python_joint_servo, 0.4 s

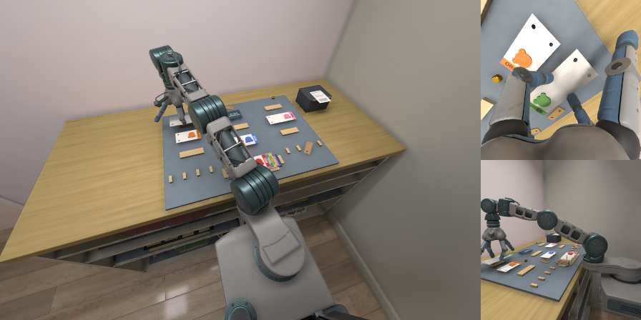R joints -12 -8 54 29 -2 95 23, 710 219 1026, 3 1 -100, 100 0 3, 43, tips 0 -31 157, 118 0 144, 0 31 157, -115 0 146. Torso joints 581. Base. Head -17 53. Camera 11 142 1545, 58 -17 -80, -29 -96 0
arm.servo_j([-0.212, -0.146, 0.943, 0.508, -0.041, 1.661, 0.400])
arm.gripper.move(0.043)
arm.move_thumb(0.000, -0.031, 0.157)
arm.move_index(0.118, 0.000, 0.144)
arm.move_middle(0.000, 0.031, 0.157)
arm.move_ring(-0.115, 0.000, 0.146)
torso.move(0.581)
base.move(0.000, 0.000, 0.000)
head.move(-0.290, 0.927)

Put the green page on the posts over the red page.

arm.servo_j([-0.208, -0.148, 0.898, 0.518, -0.032, 1.699, 0.389])
arm.gripper.move(0.028)
arm.move_thumb(0.000, -0.029, 0.156)
arm.move_index(0.118, 0.000, 0.143)
arm.move_middle(0.000, 0.027, 0.156)
arm.move_ring(-0.115, 0.000, 0.145)
